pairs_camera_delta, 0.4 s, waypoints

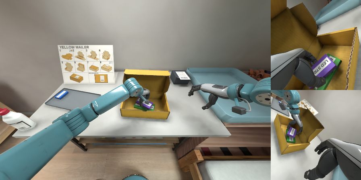R 319 53 463, -8 62 78, -42 -73 53, 71, tips 15 4 124, 21 90 125, 4 90 125. L 58 80 612, -1 75 67, -56 55 -62, 51, tips 15 -13 124, 21 -79 125, 4 -79 125. Base. Head 0 42. Camera 1428, 0 -74 -67

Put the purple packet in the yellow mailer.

R: position x=+0 y=+0 z=+0 grip=+1 thumb thumb_x=+0 thumb_y=+0 thumb_z=+0 index index_x=+0 index_y=+0 index_z=+0 middle middle_x=+0 middle_y=+0 middle_z=+0 | L: position x=+0 y=+16 z=+18 rotation rx=+0.3 ry=+0.1 rz=-0.2 grip=-15 thumb thumb_x=+0 thumb_y=-10 thumb_z=-1 index index_x=+0 index_y=+7 index_z=-1 middle middle_x=+0 middle_y=+3 middle_z=-1 | base forward=+0 left=+0 turn_left=+0.0 | head pan=+0.1 tilt=+0.1
